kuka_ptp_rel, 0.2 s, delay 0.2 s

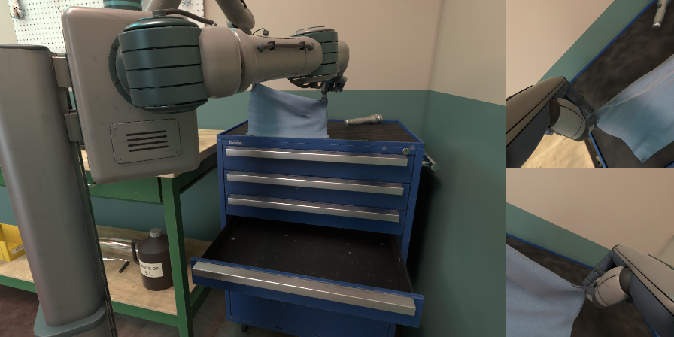R joints 94 -9 86 38 -73 -31 22, 705 246 520, 18 46 -87, 76 50 42, 0, tips 11 42 122, 18 53 120, 6 33 71, -8 28 64, -17 31 56. L joints 155 -15 -41 102 43 -46 7, 518 422 569, -9 -7 -99, -74 -66 11, 0, tips 16 -44 120, 17 -58 122, 7 -33 70, -8 -29 64, -17 -31 56. Torso joints 834. Camera -15 -597 606, 43 85 -30, 89 -46 -2

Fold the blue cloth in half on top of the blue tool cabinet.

R: PTP_REL {A1 -0.04, A2 -1.40, A3 -3.00, A4 -0.94, A5 -2.10, A6 2.12, A7 4.61}
L: PTP_REL {A1 -2.39, A2 1.37, A3 0.57, A4 0.32, A5 -0.01, A6 7.21, A7 -2.63}
